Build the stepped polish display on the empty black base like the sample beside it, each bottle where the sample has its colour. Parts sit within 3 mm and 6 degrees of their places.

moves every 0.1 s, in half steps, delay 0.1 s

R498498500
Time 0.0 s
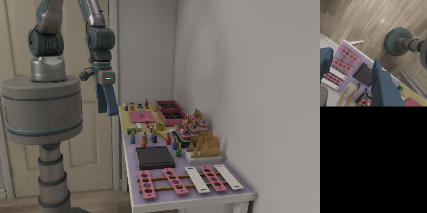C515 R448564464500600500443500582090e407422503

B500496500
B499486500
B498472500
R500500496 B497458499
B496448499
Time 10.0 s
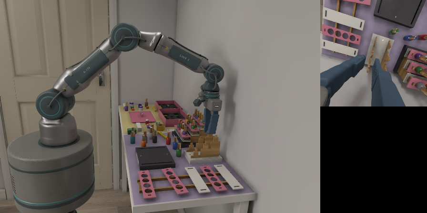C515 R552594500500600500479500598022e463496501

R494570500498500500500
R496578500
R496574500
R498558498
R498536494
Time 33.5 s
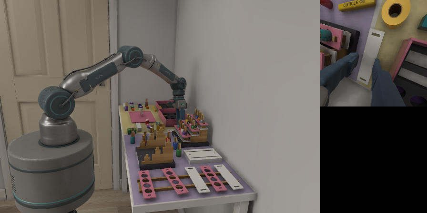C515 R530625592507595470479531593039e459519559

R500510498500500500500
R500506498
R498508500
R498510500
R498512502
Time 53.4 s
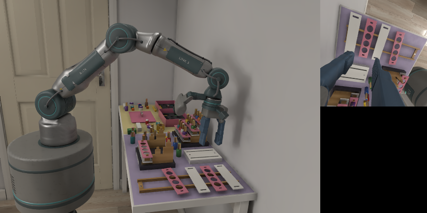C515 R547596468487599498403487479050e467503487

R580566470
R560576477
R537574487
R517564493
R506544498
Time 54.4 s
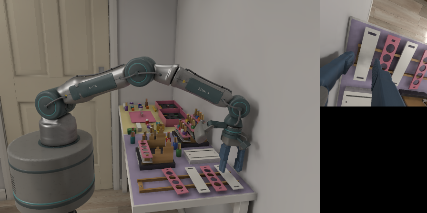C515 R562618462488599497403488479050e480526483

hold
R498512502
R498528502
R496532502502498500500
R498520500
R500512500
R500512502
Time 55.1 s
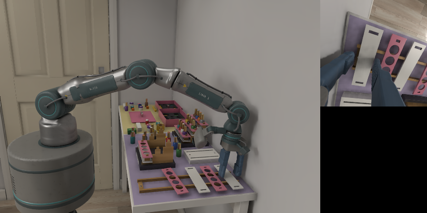C515 R562624462488599498403488478050e481529483

R500508502
hold
hold
R496496500500500500460
R496496500500500500460
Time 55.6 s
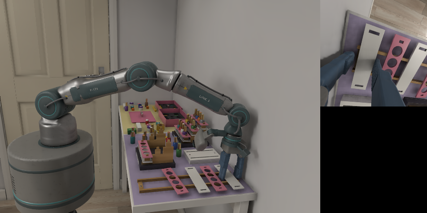C515 R563626463488599498403488478050e482531483

R496498500500500500460
R498498500500500500460
R498496500500500500490
R498496500500500500490
R496496500500500498490
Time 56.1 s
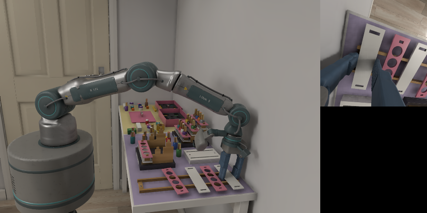C515 R563626463488599498403488478039e482531482

hold
hold
hold
hold
R496474502
R494446502
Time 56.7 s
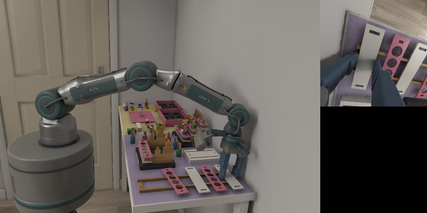C515 R563626463488599498403488478039e482530482

R483416507
R467404515
R446404526
R428416534
R415434539500500502500
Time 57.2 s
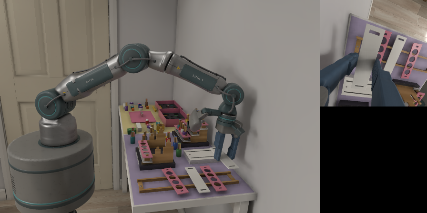C515 R553604467489599498403489478039e471509486

R407448543
R403460546
R399468548
R397478548
R396484550
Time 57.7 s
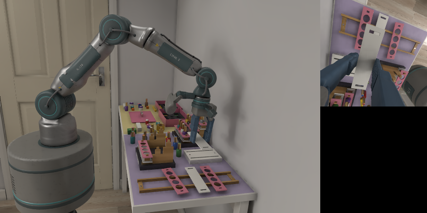C515 R531595478489599498403489478039e456490491

R396490550
R396494550
R397496548
R397498548
R403506546
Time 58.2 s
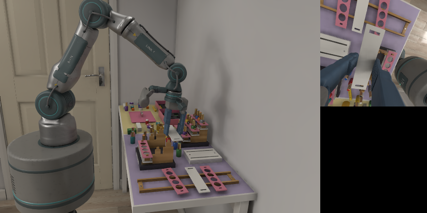C515 R505593490489599497403489478039e436476498

R413518541
R440532529
R465542517
R486536507
R494524502
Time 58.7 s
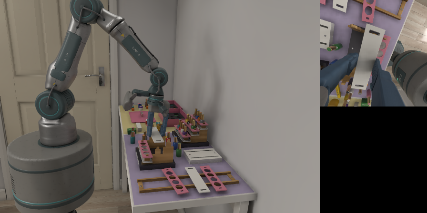C515 R490601498488599498403488478039e427472501

hold
R498500500
hold
R498498500
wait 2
R498502500
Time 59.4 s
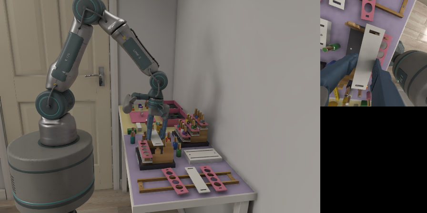C515 R490603498488599498403488478039e429472501

R496508500
R496514500500502500500
R498516500
R498522500
R498530500
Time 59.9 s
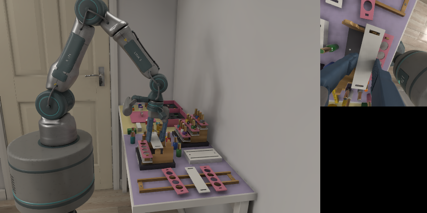C515 R490606498488599498403488479039e431473501

R496534500
R496532500
R498518500
R498506500
hold
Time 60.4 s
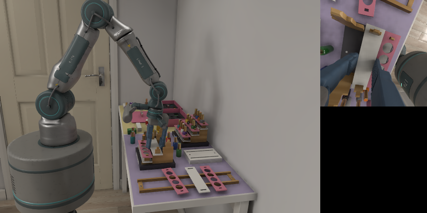C515 R489614498488599498403488479039e436476501

hold
R498498500500500500510
R498498500500500500507
hold
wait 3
R496484500
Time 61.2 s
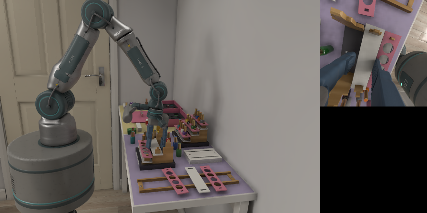C515 R489614498488599498403488479047e437476501

R494470500
R494464500
R498464498
R511448491
R525430482500500500503
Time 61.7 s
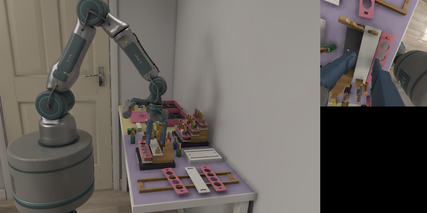C515 R489608498488599498403488479047e432474501

R549432464
R572450448
R591474437
R595490435
R595498435498500498500
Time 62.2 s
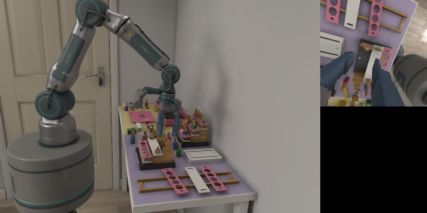C515 R504594488488599499403488479050e434475497

R595500435
R595504435
R595514435
R591530437
R586546441
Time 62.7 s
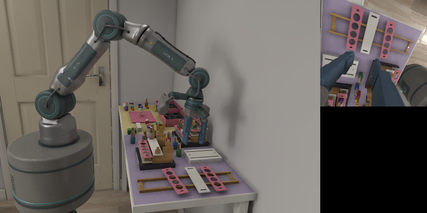C515 R531596469488599498403488479050e457492487

R570562450
R551574464
R530574478
R515564489
R506542496
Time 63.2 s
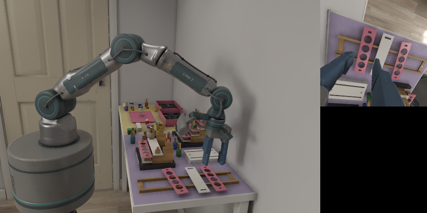C515 R545612459488599498403487479050e469507482

R500524500
R498510502
hold
R498498500
hold
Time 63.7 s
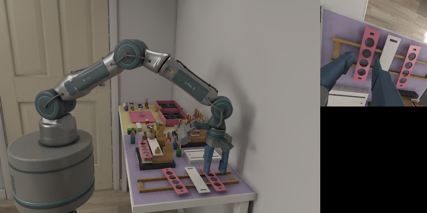C515 R546619459488599498403488479050e471511481

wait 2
R496512502
R496526502
R498528502
R500520500
R500514500
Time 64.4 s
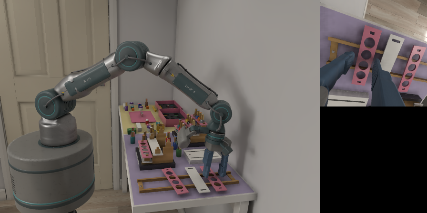C515 R546623459488599498403488479050e472513481

R500512500
R500506502
hold
hold
R498496500500500500460
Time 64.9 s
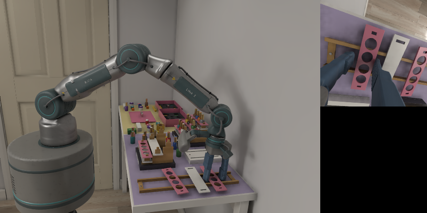C515 R547626459488599498403488479050e474515481

R498496500500500500460
R498498500500500500460
R496498500500500500460
hold
hold
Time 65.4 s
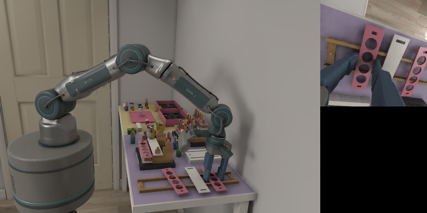C515 R547626459488599498403488479040e474515481

hold
R498488500
R498478500
R498462500
R494450502
R486426507
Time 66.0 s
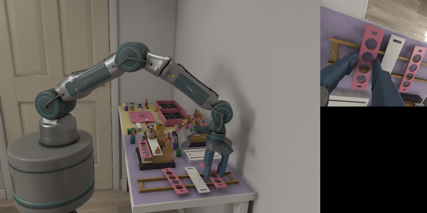C515 R547621459488599498403488479040e473513481

R475408516
R460400527
R443410538
R427428548
R416444557
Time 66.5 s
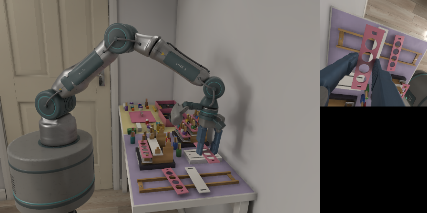C515 R538600465489599497403489479040e462498485

R408464561
R405478563
R403490564
R403494564
R403498566
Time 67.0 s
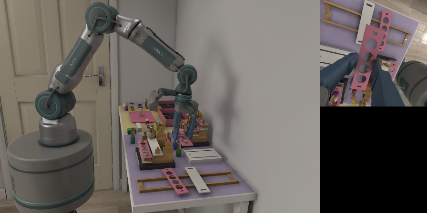C515 R512593483489599497403489479040e439478495

R403500566
R408506561
R418516554
R441532539
R466542523
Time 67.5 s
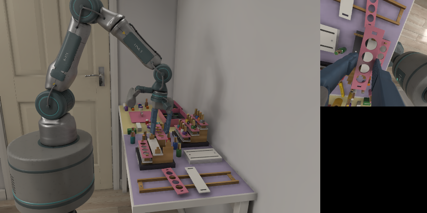C515 R492596496489599497403488479040e427472500

R487538509
R494526502
hold
hold
R498498500
